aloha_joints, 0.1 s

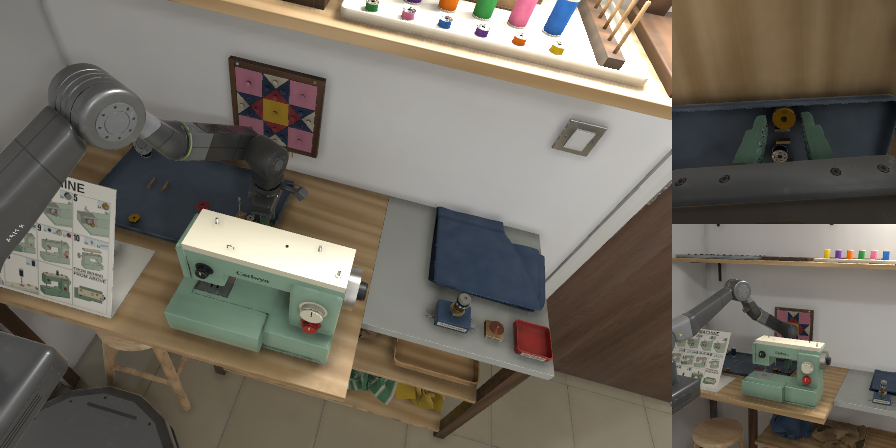R joints 26 72 49 0 59 -118, 639 -361 33, 0 0 -100, -100 -2 0, 36. Torso joints 525. Base. Camera -25 -602 892, 64 6 -77, 23 -96 12
[0.461, 1.258, 0.848, 0.001, 1.037, -2.055, 0.33, 0.525, 0.000, 0.000, 0.000]

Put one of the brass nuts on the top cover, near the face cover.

[0.462, 1.278, 0.845, 0.001, 1.019, -2.055, 0.33, 0.525, 0.000, 0.000, 0.000]
